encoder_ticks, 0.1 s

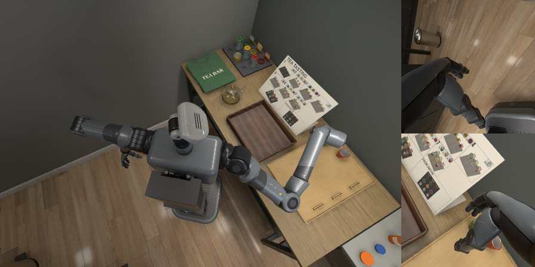R joints -32 54 46 109 61 -72 9, 347 -664 1007, -2 2 -100, 91 -42 -3, 71, tips 17 2 124, 28 90 125, 6 90 125, -13 40 67. L joints 16 94 -94 94 -94 34 -64, 97 472 683, -15 -50 -85, 44 -80 40, 96, tips 17 13 122, 29 -106 123, 6 -107 125, -18 -107 121. Torso joints 691. Base. Camera -182 -137 2000, 40 11 -91, 19 -98 -4
1680,2662,2568,3290,2740,1223,2151,71,17,2,124,28,90,125,6,90,125,-13,40,67,2225,3123,982,3121,975,2439,1318,96,17,13,122,29,-106,123,6,-107,125,-18,-107,121,691,0,0,2048

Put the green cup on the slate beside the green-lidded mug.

1752,2715,2517,3138,2740,1267,2112,72,17,2,124,28,90,125,6,90,125,-13,40,67,2225,3122,982,3121,974,2440,1319,96,17,13,122,29,-106,123,6,-107,125,-18,-107,121,691,0,0,2048
